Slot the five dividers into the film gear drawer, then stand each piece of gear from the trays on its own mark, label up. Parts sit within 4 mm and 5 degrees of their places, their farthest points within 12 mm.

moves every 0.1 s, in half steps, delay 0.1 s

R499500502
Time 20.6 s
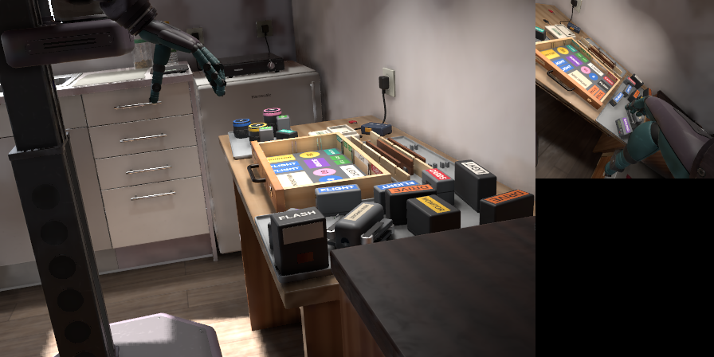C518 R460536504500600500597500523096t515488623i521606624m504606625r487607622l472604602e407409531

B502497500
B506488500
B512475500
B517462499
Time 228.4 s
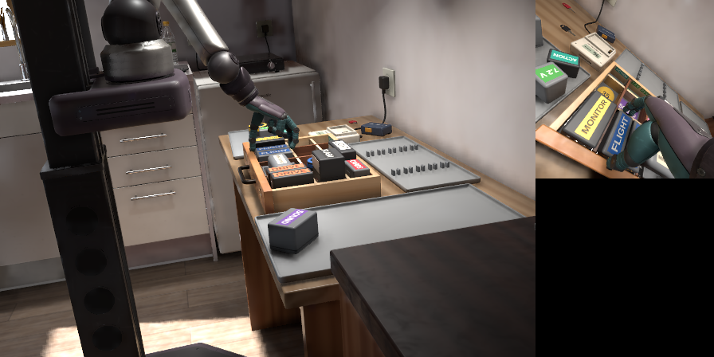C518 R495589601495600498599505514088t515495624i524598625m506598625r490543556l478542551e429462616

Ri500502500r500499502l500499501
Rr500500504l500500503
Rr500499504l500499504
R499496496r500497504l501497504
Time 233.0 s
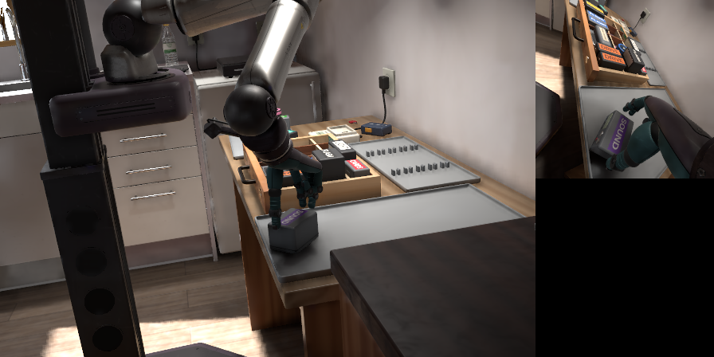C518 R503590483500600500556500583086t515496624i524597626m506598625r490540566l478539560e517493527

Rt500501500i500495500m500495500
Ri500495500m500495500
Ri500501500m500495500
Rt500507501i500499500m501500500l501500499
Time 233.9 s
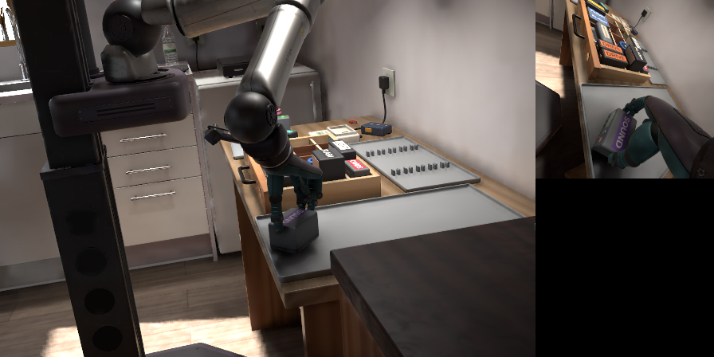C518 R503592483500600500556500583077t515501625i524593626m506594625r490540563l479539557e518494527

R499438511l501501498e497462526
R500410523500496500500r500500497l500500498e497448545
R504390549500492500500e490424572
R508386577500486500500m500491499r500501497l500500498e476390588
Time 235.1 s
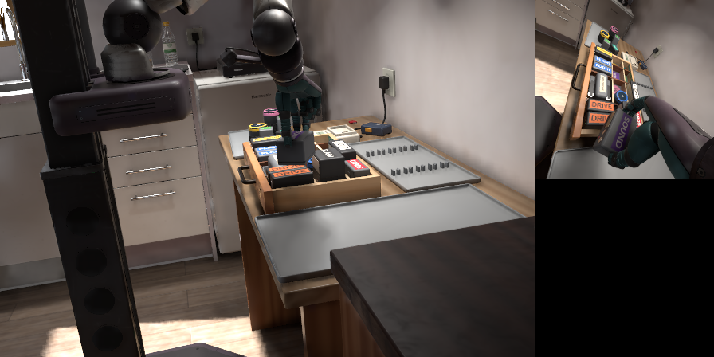C518 R508565526500600499532501595077t515501624i524593626m506593625r490542556l478541551e504465568

R517496664500470500500e404470618
R519496663500470500500e400472607
R519498663502470499500e402478592
R520498665502470499500e403482581
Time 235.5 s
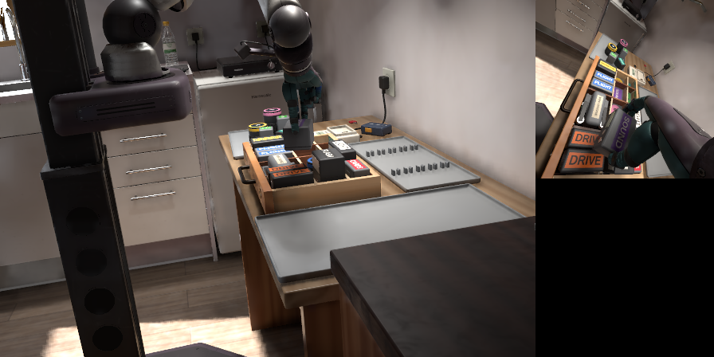C518 R512564554500600499514501599077t515501624i524593626m506593625r490542556l478541551e486460591

R517502664502470499500e408488571
R517508664502470499500e417498564
R518520659502470499500
R518534651502472499500
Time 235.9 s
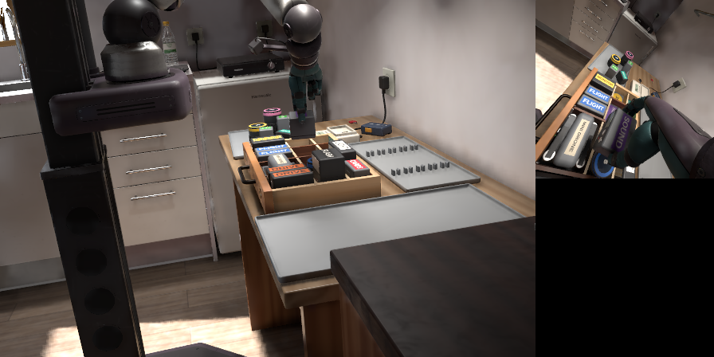C518 R515565576500600499500501600077t515501624i524593626m506593625r490542556l478541551e476458599

R515552629502476499500
R511566599502482499500
R506566563501488498500
R501556531
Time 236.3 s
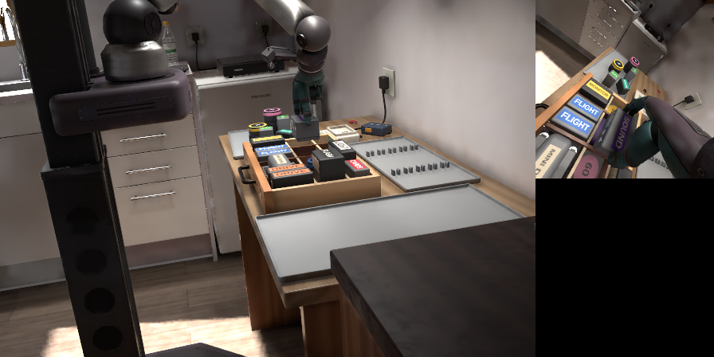C518 R517575597500600499487501599077t515501624i524593626m506593625r490542556l478541551e471465607

R499536511
hold
R499506498500500500500
hold
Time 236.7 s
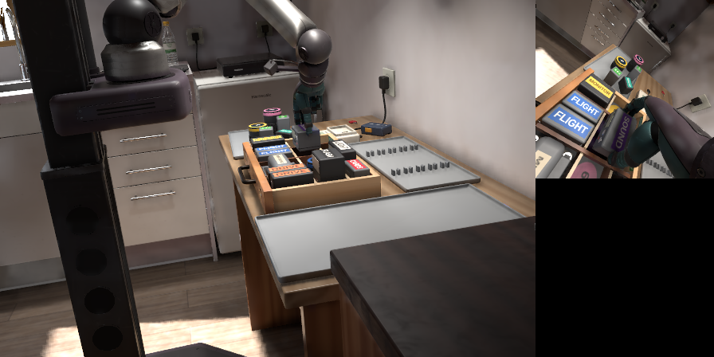C518 R517579599501600499486501599077t515501624i524593626m506593625r490542556l478541551e472468608

hold
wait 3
R499496496e497506505
hold
hold
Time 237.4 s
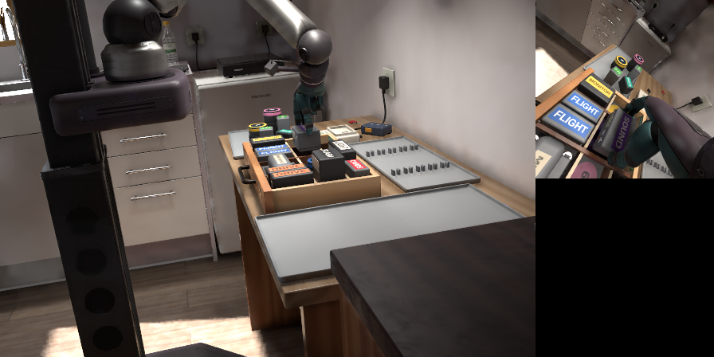C518 R518579599500600499486501599077t515501624i524593626m506593625r490542556l478541551e472468608

Rt502517500i500491500m499492500r500501500
hold
hold
R498512499
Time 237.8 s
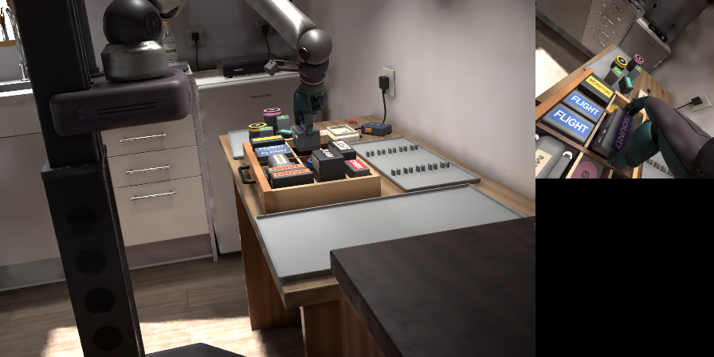C518 R518579598500600499486501599077t516501624i524593625m506593625r490543556l478541551e472469609

R496526499499502502500
R496544499
R498554499t499517500i500491501
R499552496
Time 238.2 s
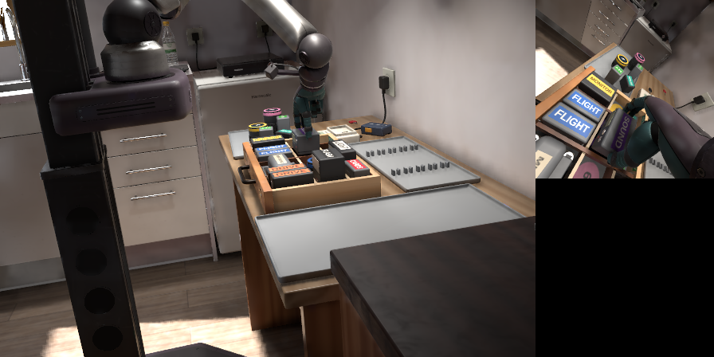C518 R517583599499600499486501599077t516501624i524593625m506593625r490543556l478541551e473471609

R499542496t499513501i500493501m500494500
R497528497t500504500i500498500m500498500
R498516499t501499500i500501500m500501500
Rt501497500i500503500m500503500
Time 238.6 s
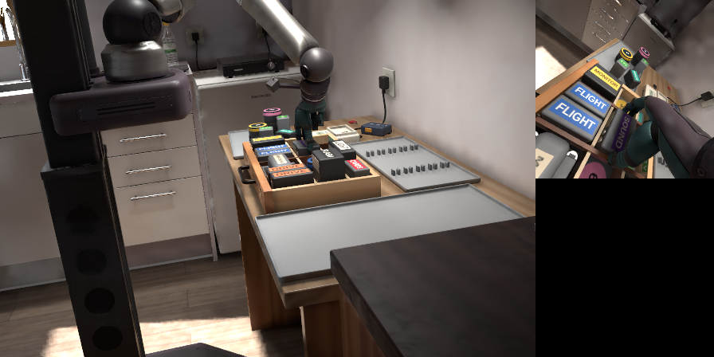C518 R517590598499600498487501599078t515500624i524593625m506594625r490543556l478541551e476476610

Rt501495500i500505500m500505500
hold
Rm500502500r500499502l500500501
Rt499500500
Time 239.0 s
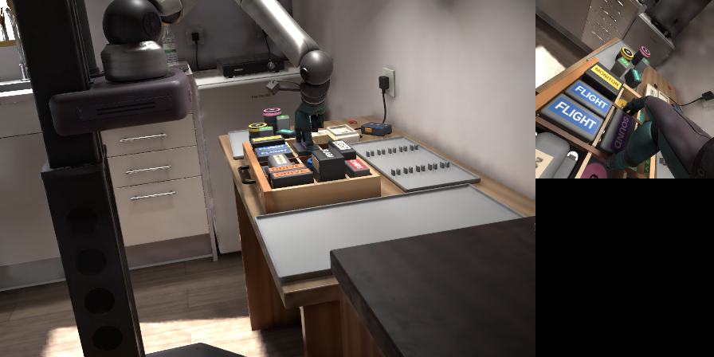C518 R517591598499600499487501599088t516495624i524599625m506598625r490543556l478541551e477477610

Rr500498506l501498505
R499496498
R499484498
R497468503t499507500i500494500m501494500r500500505l500499504
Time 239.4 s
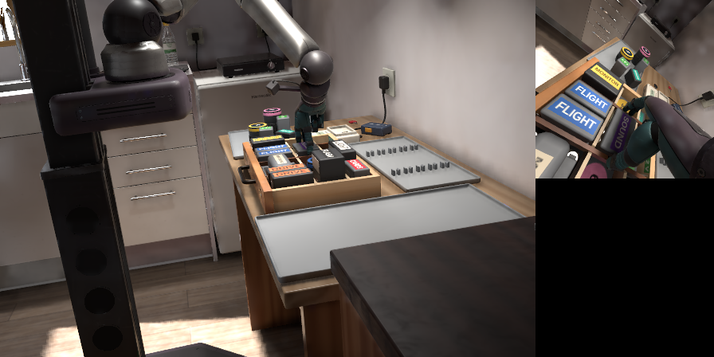C518 R517591598499600499487501599088t516495624i524599625m506598625r490541562l479539556e476476610

R483454526t499503500i500499500m501499500e461466508
R468448555t500508501i500496501m500497500r500500502l500500502e436454515
R451452589t500505500i500495500m500495500r500500501l501500501e413452522
R442460613i500495500m500495500e402454523
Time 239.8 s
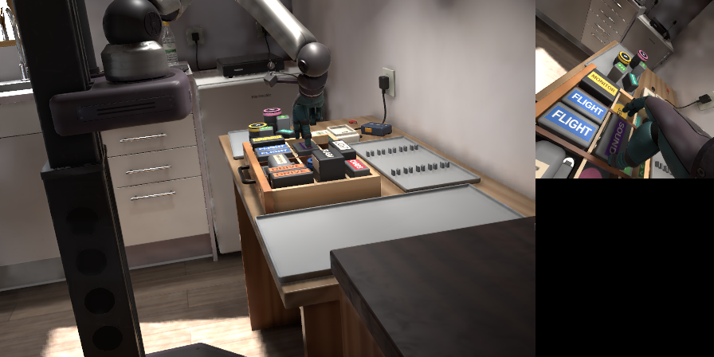C518 R515585603499600499486501599079t515501625i524595626m506595625r490541565l478539559e469470611

R434468628502498499500m500495500e398460522
R430474636t500502500i500496500m500496500e397466520
R428480638t500505500i500497500m500497500e403472516
R427482641t500502500i500497500m500498500e406478513
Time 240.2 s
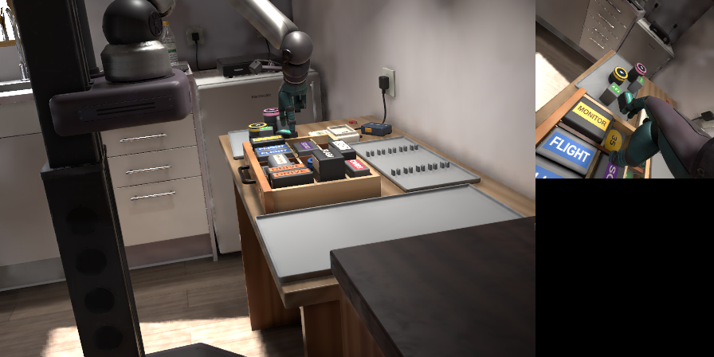C518 R507580620499600499486501599070t515505624i524590626m506589625r490540566l479539559e457466614

R427486641t500505500m500497500e414486511
R426490639t500499500m500499500e419494509
R429498634e430502510
R436504621e441510511
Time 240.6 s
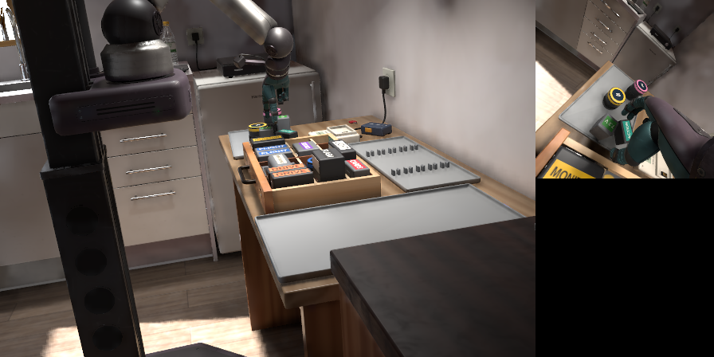C518 R494578644499600499486501599063t515509625i524588626m506586625r490540566l479539559e441463616

R448510599
R460516575
R474520547
R483522528
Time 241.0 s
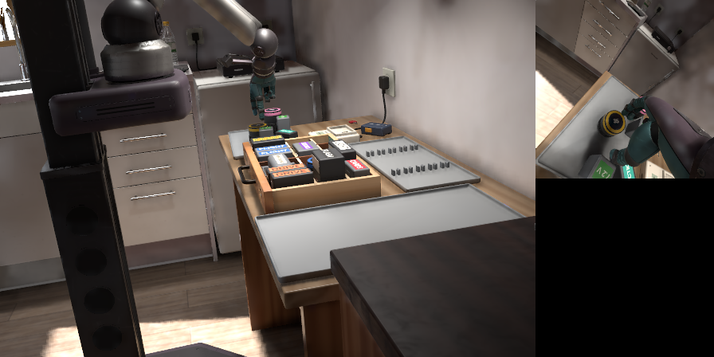C518 R487580660499600499486501599065t515507624i524588626m506587625r490541566l479539559e435465618

R491516513
hold
hold
hold
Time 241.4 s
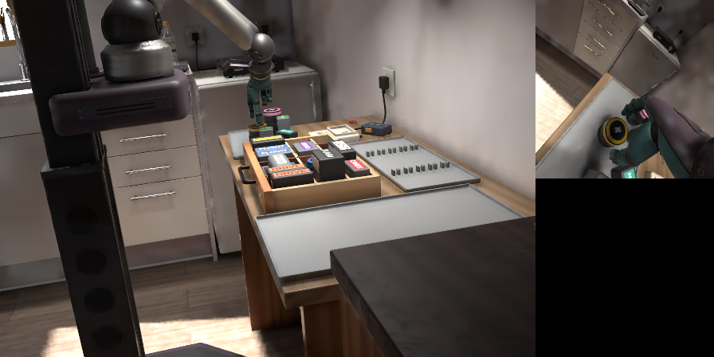C518 R485583663499600499486501599065t515507624i524588626m506587625r490541566l479539559e435467619

hold
R497512505502498499500
R495526512502496499500
R496538514
R497540509t500504500i500495500m500495500
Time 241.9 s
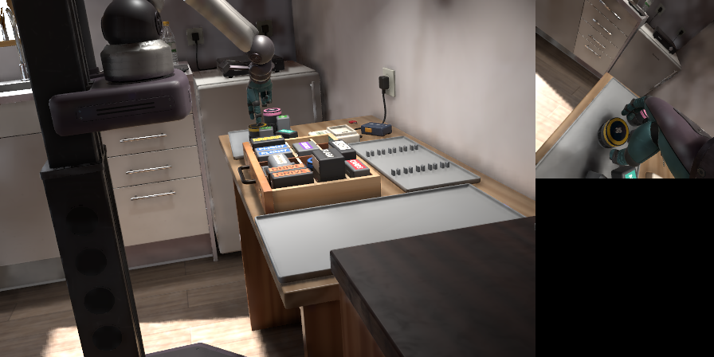C518 R485584663500600500485500599065t515507624i524588626m506587625r490541566l479539559e436468619

R499534502
R498522501t500504500m500495500
Rt500504500i500495500m500495500
Rt500504500i500495500m500495500
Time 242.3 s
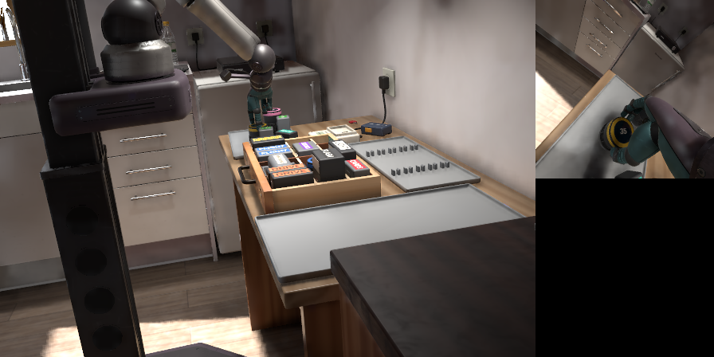C518 R485590665500600500484500599057t515511625i524583626m506582625r490541566l479539559e437473621

Rt500499500i500495500m500495500
Ri500495500m500500499
Rt500506500i499498500m500497499
Rt501514499i499497499m500495499r500500497l500501498
R499496496t501519498i499494499m500493499l501500497
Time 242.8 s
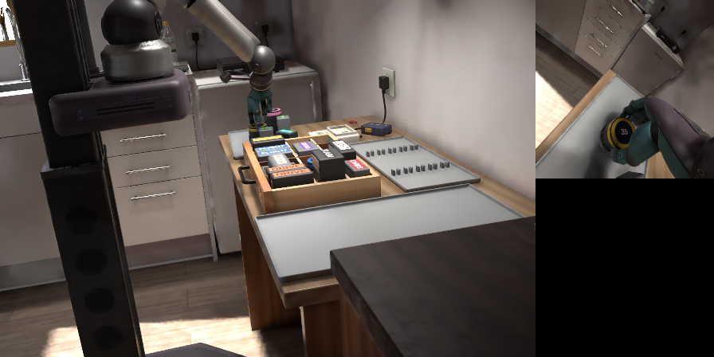C518 R485591665500600500484500599053t515511625i524579626m506579625r490541566l479539559e437473621

R499482498m500493499r500500497e489494499
R501464496500502500500t501517498i499491499m500491498r500500497l501500497
R503430491500510500500r500500497
R511404480500524500500l500500498
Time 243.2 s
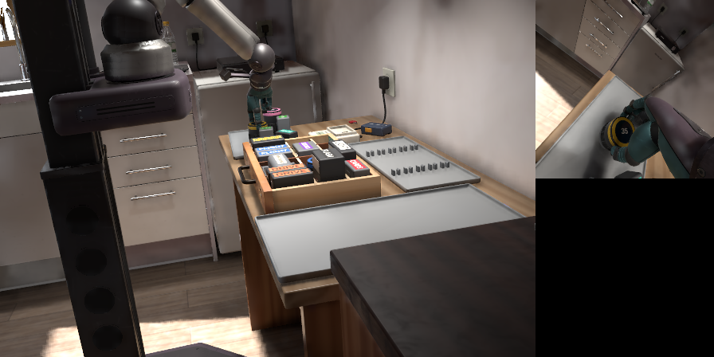C518 R485587665500600500485500599051t515512624i524578625m506579625r490540561l479539555e436470620

R523392464500546500500r500500497l500500498
R532396447500568500500e453410447
R541418434500584500500e450424450
R543442427500594500500r500501498l500501498e452442458
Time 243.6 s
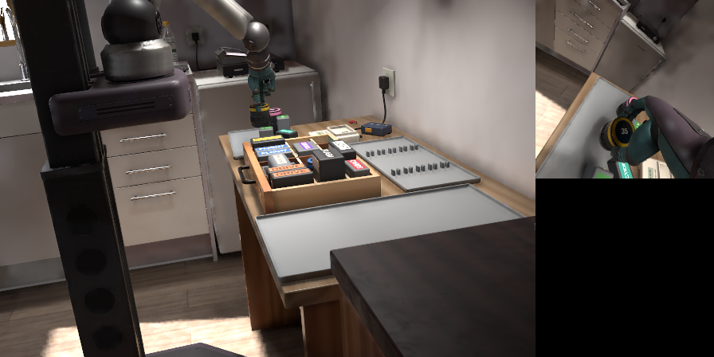C518 R489571658500600500514500599051t515512624i524578625m506579625r490540559l479539553e430457613

R546464424500596500500e459458466
R546480424499598498500e467468472
R546490424499596498500r500501499l500501499e477476478
R546496424498596499500e492476479
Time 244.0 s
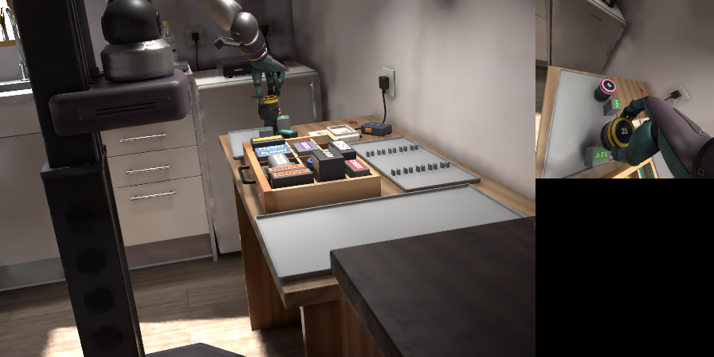C518 R496567647500600500561500579051t515512624i524578625m506579625r490541557l479540552e424451608

R546500424498596501500e515472479
R546502424500598500500i500492499r499501499l500501500e540466474
R547504426499598498500e562464471
R548506423499598498500e572472475
